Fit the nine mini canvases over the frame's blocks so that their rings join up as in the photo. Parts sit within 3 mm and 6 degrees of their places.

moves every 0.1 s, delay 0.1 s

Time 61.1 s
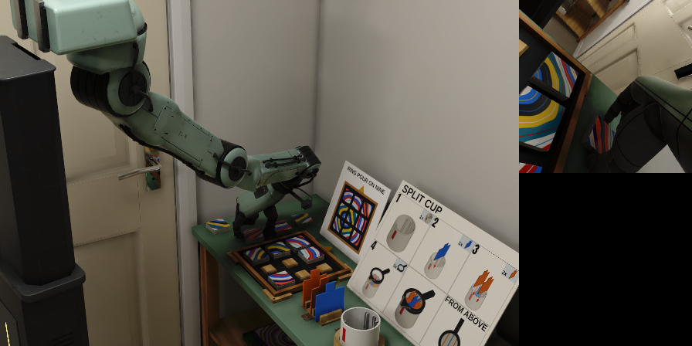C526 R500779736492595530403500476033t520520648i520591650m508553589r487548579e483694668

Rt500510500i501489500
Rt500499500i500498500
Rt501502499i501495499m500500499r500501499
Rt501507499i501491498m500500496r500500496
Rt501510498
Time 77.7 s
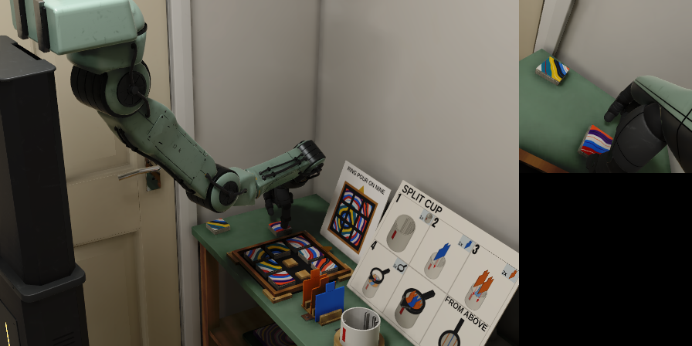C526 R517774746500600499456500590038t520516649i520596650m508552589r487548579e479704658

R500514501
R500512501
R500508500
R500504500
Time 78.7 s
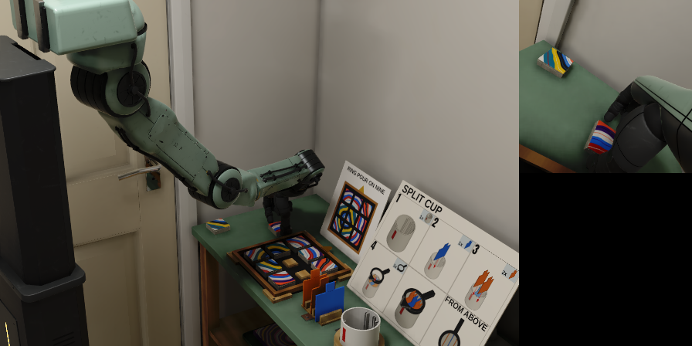C526 R517779747500600500456500590037t520517649i520594650m508552589r487548579e479703660

Rt500510500i500490500
Rt500511500i500489500
Rt500499500i499500500
Rt501502499i501496499m500500499r500500499
Rt501507498i501492498m500500496r500500496
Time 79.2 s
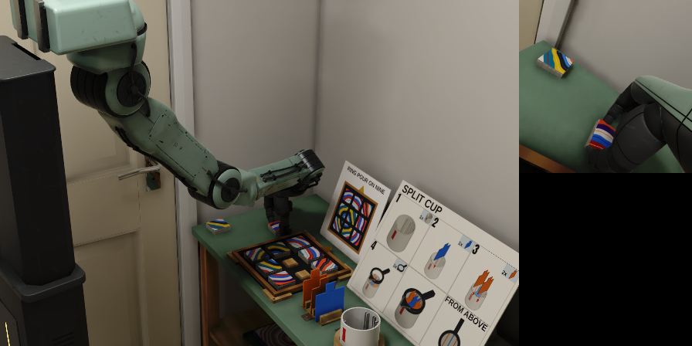C526 R517779747500600500456500590029t519522649i519589650m508552589r487548579e479703660

Rt500509499i501491499
R500496500t500511499i501491499m500500496r500500496
R500492500m500500496r500500497
R500488499500501500500t501511498i501490498m500500496r500500497
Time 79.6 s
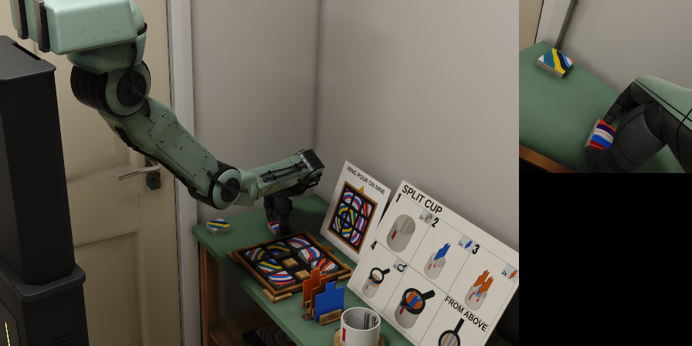C526 R517778747500600500456500590028t519523649i520588650m508552584r487548575e479703659

R500485497500503500500m500500496r500501497
R502485493500511500500
R504487487500520500500m500500496r500501497
R505491482500527500500
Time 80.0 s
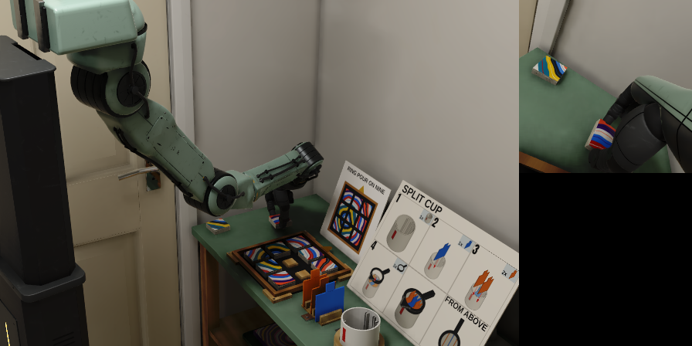C526 R518772745500600500467500594027t520524648i519588650m508552580r487549571e474710652

R506495478500533500500m500501497r500501497
R507498477500535500500
R507499477500535500500
R507499478499534500500m500501499r500501499
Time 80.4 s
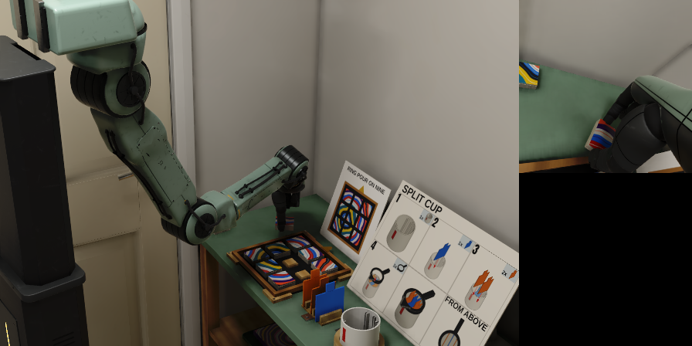C526 R521769735499600500517500599028t520524648i519588650m508553576r487550568e462719639

R507499479499532499500
R507499480499532499500
R507500479499532499500
R507500479499532499500
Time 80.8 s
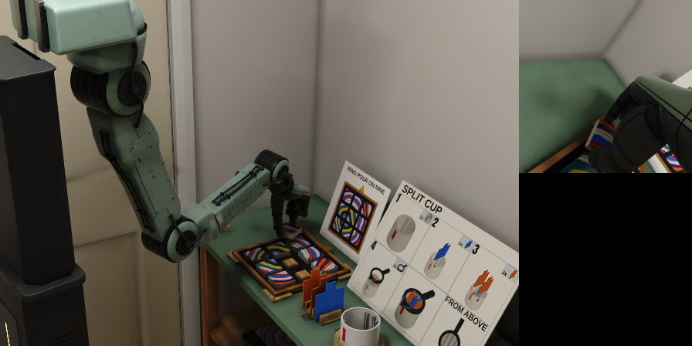C526 R524768725499600500562500578028t520524648i519588650m508554575r487551567e453723633

R507500479500533499500
R506501478499534500500
R507501478499534500500
R508502477499536499500
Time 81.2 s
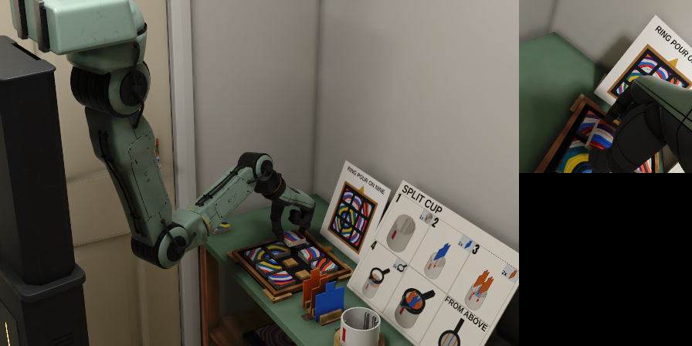C526 R527768716499600501593501537028t520524648i519588650m508554575r487551567e450724631

R508503475499538500500
R508502475498539500500
R508502475498540500500
R508503474498540500500
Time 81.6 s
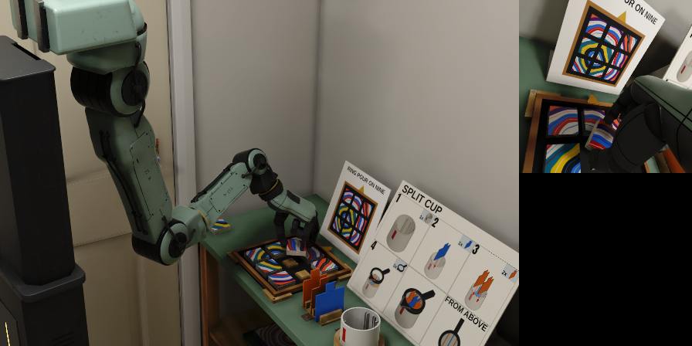C526 R530769705500600501598501480028t520524648i519588650m508554575r487551567e452722636

R508504474498540500500
R508504474499539500500
R508503476499537500500
R506502482498529501500
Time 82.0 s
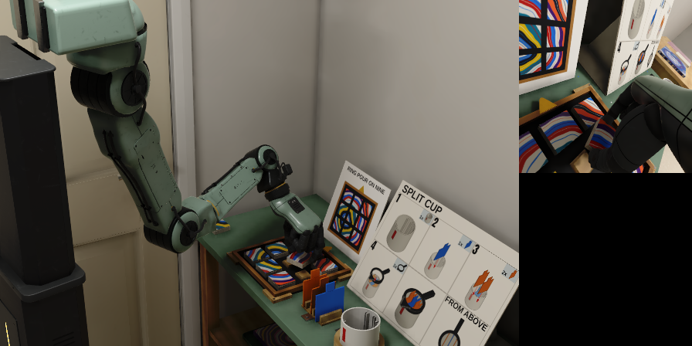C526 R534771693500600501569501428028t520524648i519588650m508554575r487551567e459718643

R504501488498518501500
R502501494499509500500
hold
hold
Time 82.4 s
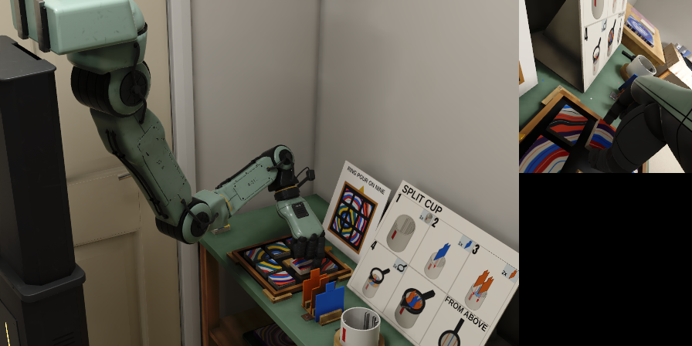C526 R535772689500600500549500413028t520524648i519588650m508554575r487551567e463717645

R500503500499499501500
R500506499500497501500t500510499
R500508499
R499508500
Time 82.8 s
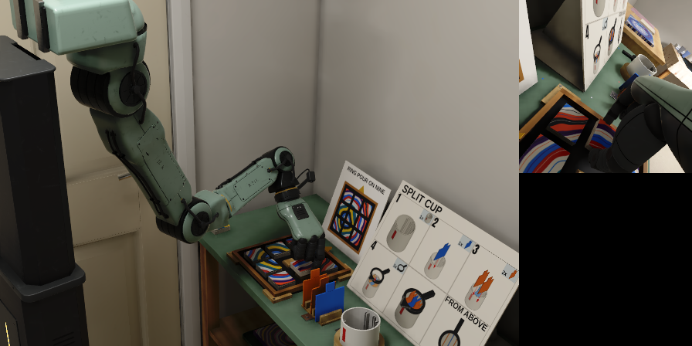C526 R535773688499600500552500414028t519523649i519588650m508554575r487551567e462717645

R499507500
R500504500
R500502500
hold
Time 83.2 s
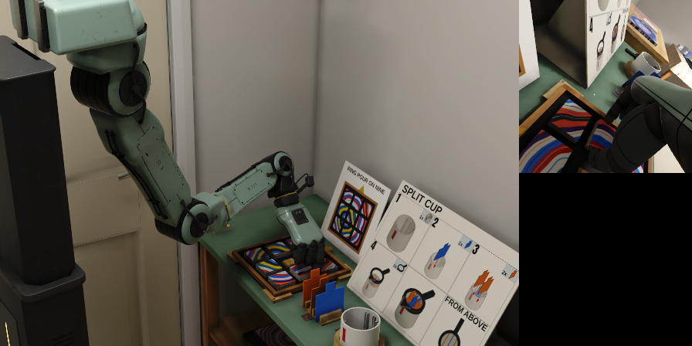C526 R535776688499600500552500414028t519523649i519587650m508554575r487551567e462717645

hold
R500501500t500508499i501492499
Rt500503500i500497500
Rt500499500i500501500
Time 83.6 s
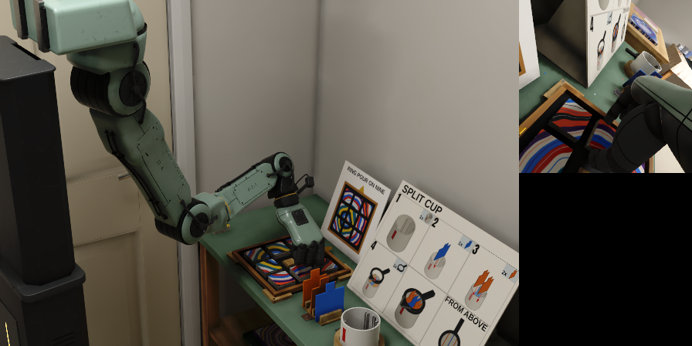C526 R535776688499600500552500414029t519523649i519588650m508554575r487551567e462717645

hold
Rt500499500i500501500
Ri500501500
R500499500t500497500i500504500
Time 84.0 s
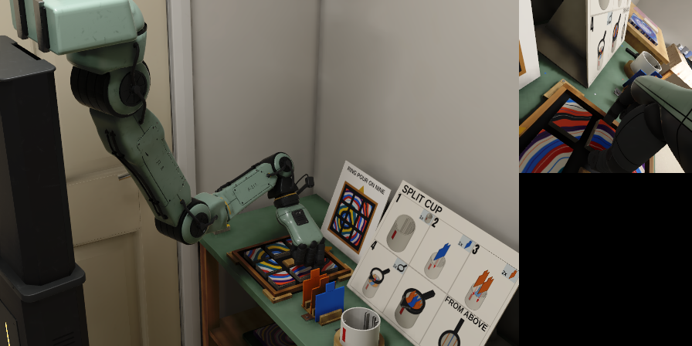C526 R535776689500600500552500414031t519521649i519589650m508554575r487551567e462717645

R500498500t500494500i500508500m500499504r500499504
R500496499i500509500m500498508r500497507
R500495499500499500500t501498499i500509500m500498509r500497508
R499493501500498500500i500508500m500500508r500499507
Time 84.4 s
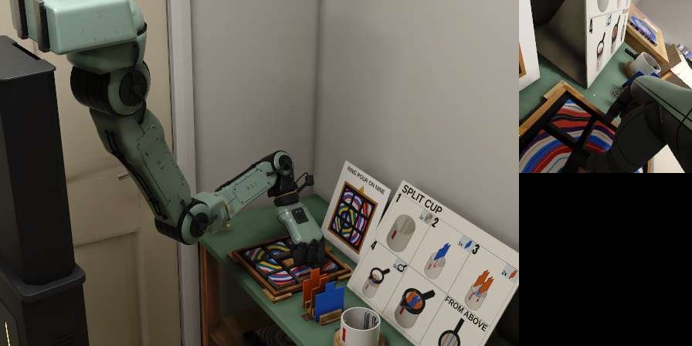C526 R535775688500600500552500415040t519516649i519597650m508552583r487548574e462717645

R495490505500496499500t500501500i500500501m500500506r500500505
R485490514501489498500i500497500
R475491525502481498500i500496500m500500502r500500502
R465492534502473498500
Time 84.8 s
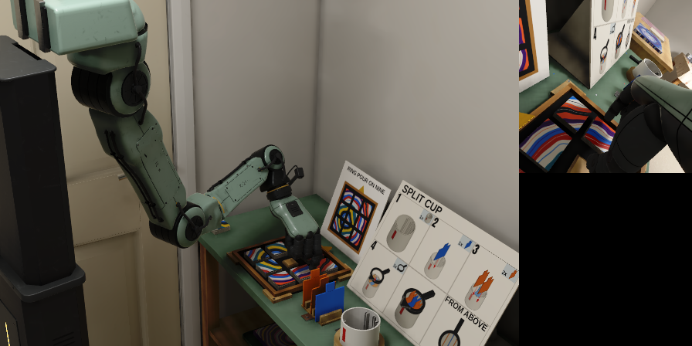C526 R529770695502600502566500425038t519517649i520596650m508552589r487548579e456719643

R459495541503468497500
R457498543504466498500
R457499543505465499500
R457500543506465499500
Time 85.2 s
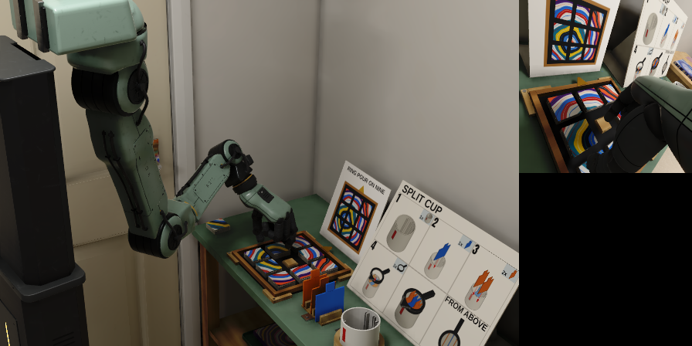C526 R510769714503600508595500468038t519517649i519596650m508552589r487548580e446723636

R457501543506465500500
R457503544506465501500
R458504544506466501500
R460505542506467501500
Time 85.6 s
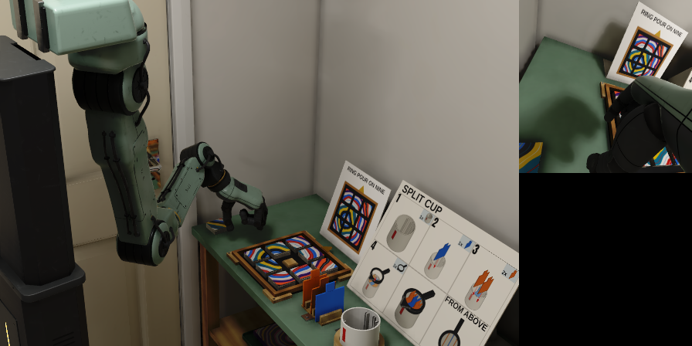C526 R491770734497599515598500520038t519517649i519596650m508552589r487548580e441724632

R464505538505470502500
R474504527504478502500
R484502517503486502500
R493501508
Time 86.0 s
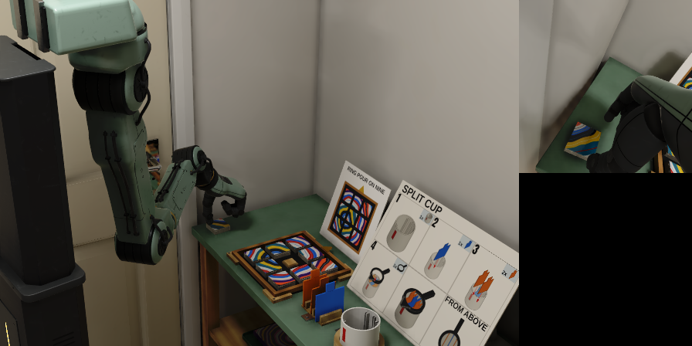C526 R478771746490598516585500553038t519517649i519596650m508552589r487548580e440724633

hold
R500500500501500501500
R500500500
R501501500
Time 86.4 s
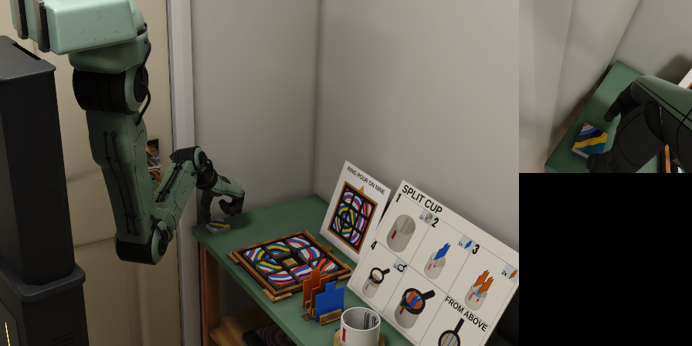C526 R477771747489598517584500554038t519517649i519596650m508552589r487548580e441724633

R501505500
R500510500
R500514500500499500500
R500514500
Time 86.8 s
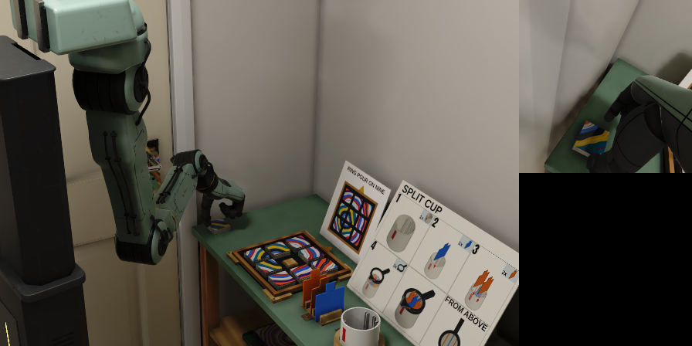C526 R478776747488598517584500554038t519517649i519596650m508552589r487548580e441724633

R500511500
R500508500
hold
hold
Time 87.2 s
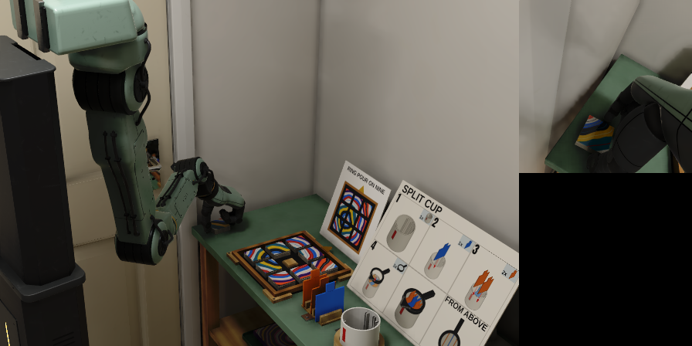C526 R478779747488598517584500555038t519517649i519596650m508552589r487548580e441724633

hold
Rt501503500i500497500
Rt501506500i500493500
Rt500509500i500490500
Rt500510500i501489500
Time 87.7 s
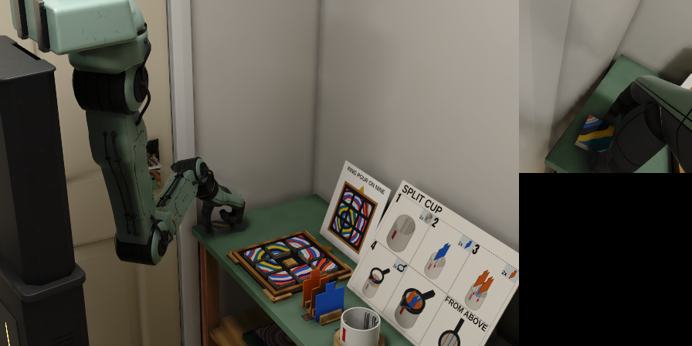C526 R478779747488598517584500555030t520522649i520590650m508552589r487548580e441724633

Rt500502500i500496500
Rt500502499r500500499
Rt501506498i501493498m500500497r500500497
Rt501509498i501491498m500500496r500500496
R500498500
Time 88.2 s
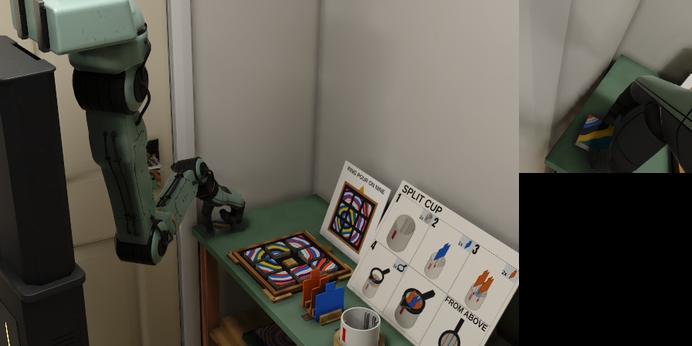C526 R478779747488598517584500555028t520523648i520587650m508552587r487549577e441724633

R500494500t501511499i501490499m500500496r500500497
R501489499m500500496r500500497
R503485498500498500500m500500496r500500497
R509485493500493500500m500500496r500501497
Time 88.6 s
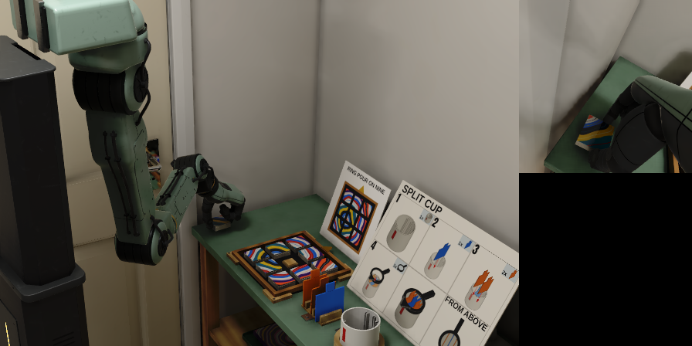C526 R478775746488598517583500556027t520524649i520588650m508552582r487549573e441724633

R517487486500486500500m500500496r500501497
R522489481500481500500
R524492479500479501500m500501497r500501497
R524496480500479501500
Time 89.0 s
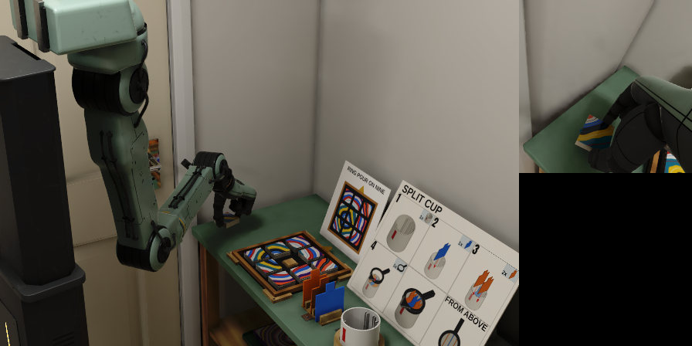C526 R487770739484598513566500576028t520524649i520588650m508553577r487550570e443725628

R525498480500479500500
R525498479500479500500m500501499r500502499
R526499478500478500500
R527499478500477500500
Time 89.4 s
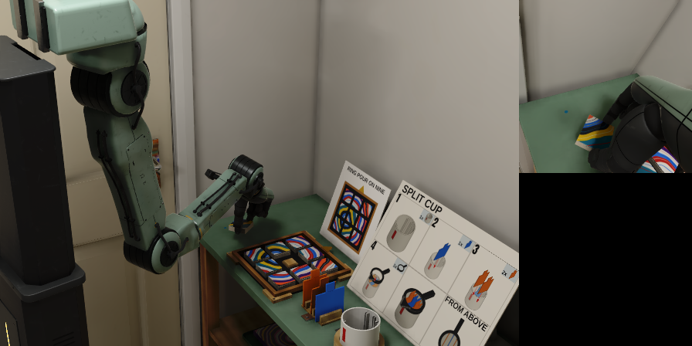C526 R498769729480598508537500593028t520524649i520588650m508554576r487552568e449724628

R527500478499477500500
R529501476499475500500
R531502474500473500500
R533502472500472500500
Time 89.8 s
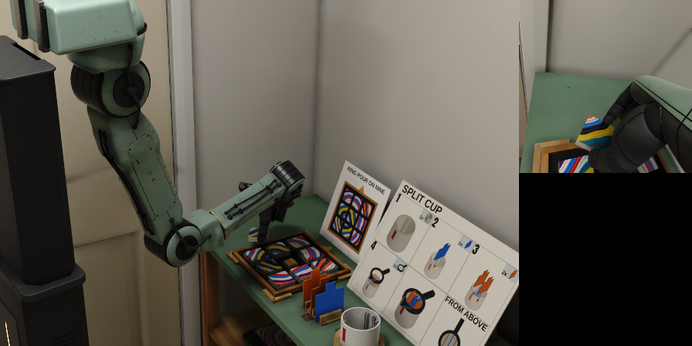C526 R511769718479598500499499600028t520524649i520588650m508554576r487552567e462721633

R533504472499472500500
R533505472499471500500
R527504476499475500500
R519502484499483500500
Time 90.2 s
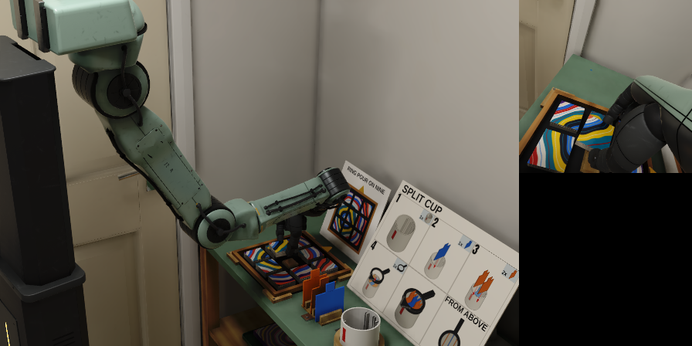C526 R525771705481598493459499591028t520524649i520588650m508554576r487552567e480712638

R510501491498491500500
R503500496
R500500499499499499500
hold
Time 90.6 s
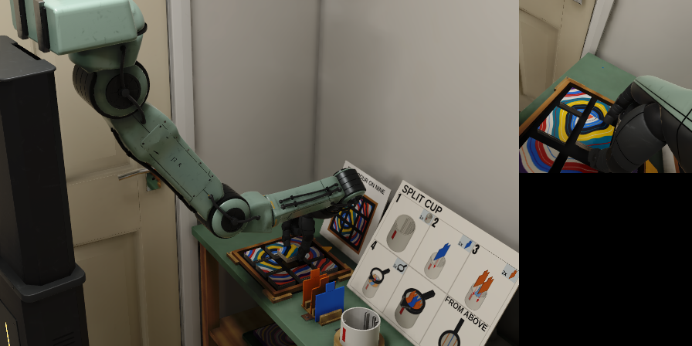C526 R527771703482598490451500587028t520524649i520588650m508554576r487552567e484709640

hold
R500502500
R500504500
R500505499
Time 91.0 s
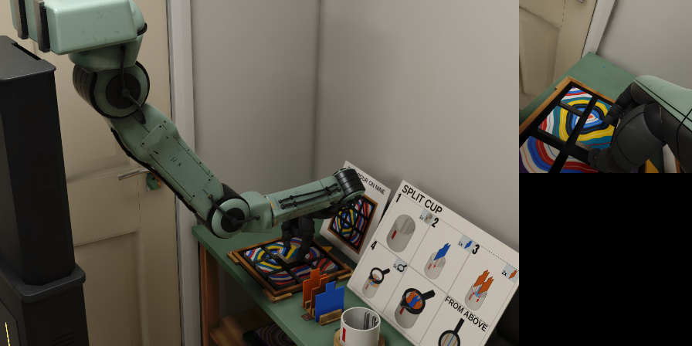C526 R527772703482598489451500587028t520524649i520588650m508554576r487552567e484709640

R500506499
R500506500
R500504500
R500502500
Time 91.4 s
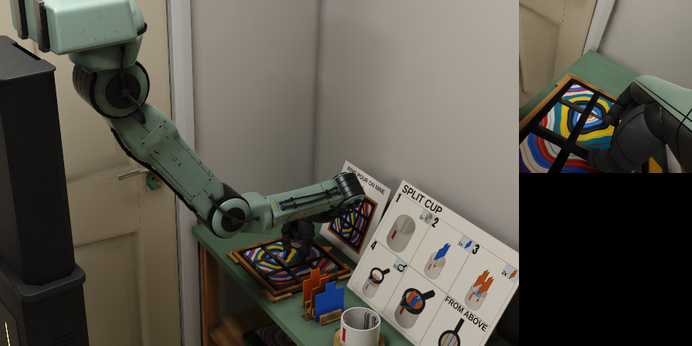C526 R527775703482598489451500587028t520524649i520588650m508554576r487552567e484709640

hold
hold
R500501500t500507499i501492499
Rt500502500i500498500
Rt500499500i500501500
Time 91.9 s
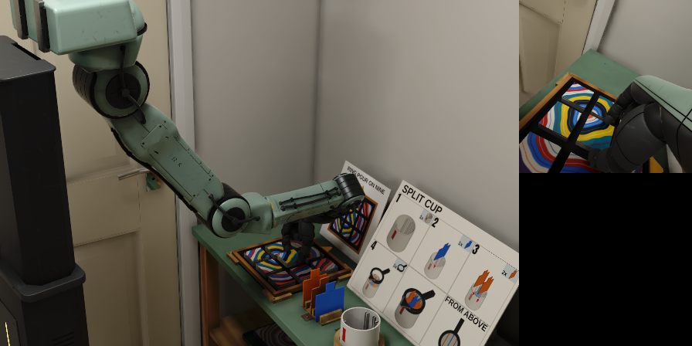C526 R527775703482598489451500587029t520524649i519588650m508554576r487552567e484709640

hold
Rt500499500
Rt500498500i500501500
R500499500t500495500i500503500
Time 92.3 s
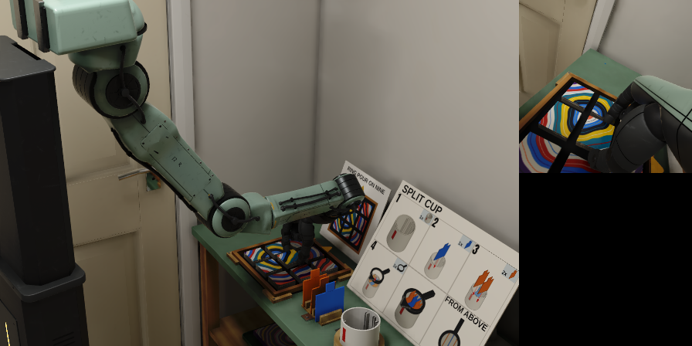C526 R527775703482598489451500587030t520523649i519590650m508554576r487552567e484709640

R500498500t500491500i500507500m500499505r500498504
R500497500t499491500i500507500m500499507r500499506
R500496499t499491500i500507499m500500507r500499506
R499492499501500500500t499495500i500502499m500500507r500499506
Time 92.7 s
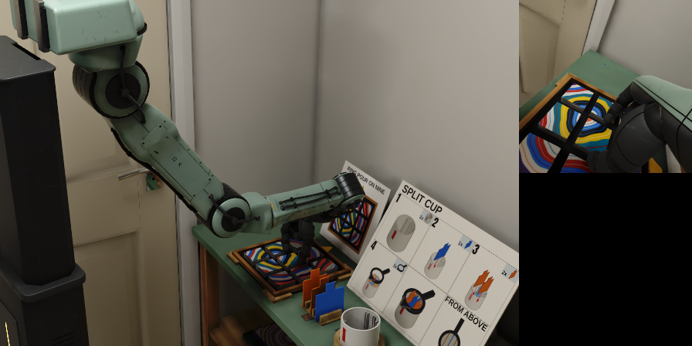C526 R527774703482598489451500587040t519516649i519597650m508553581r487551572e484709640

R499486499501500499500t500501500i500499500m500500506r500498505
R497476497502500496500t500503500m500499505r500498505
R495467496503500495500i500498500
R494463495503500494500t500502500i500499500
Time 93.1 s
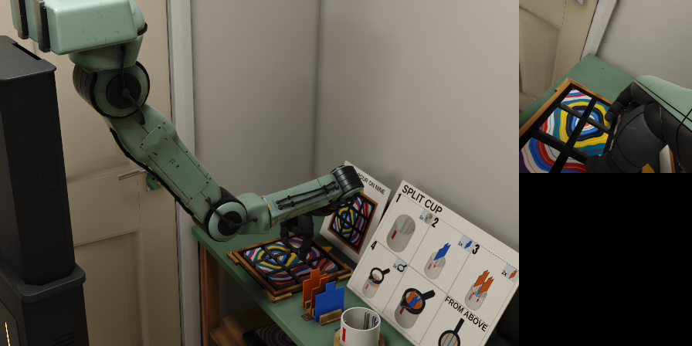C526 R527766702486599492451500587040t519515649i519597650m508553589r487548579e480713637

R493460494504500493500m500500501
R493460493504500492500
R495469494503500494500
R496480497502499497500
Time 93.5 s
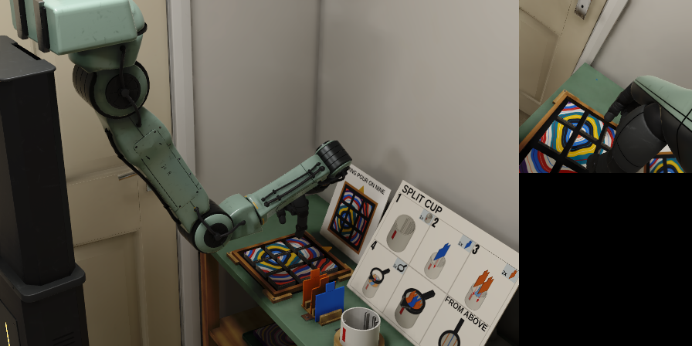C526 R524748699498600499451500587039t519516649i519596650m508552590r487548580e474716634

R498491499501499499500
hold
hold
hold
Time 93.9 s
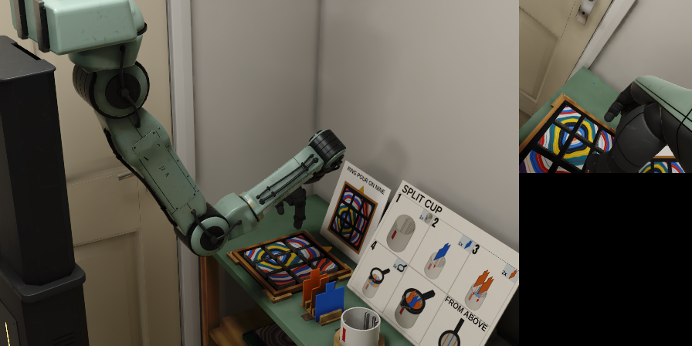C526 R523745699500600500450500587039t519517649i519596650m508552590r487548580e474717633

R500499500
hold
hold
hold
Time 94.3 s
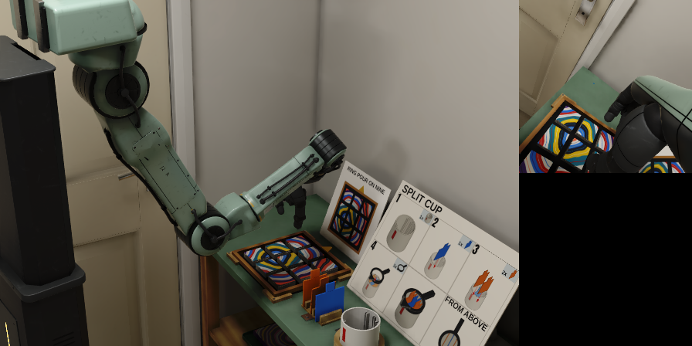C526 R523745699500600500450500587039t519517649i519596650m508552590r487548580e474716633

hold
hold
hold
hold
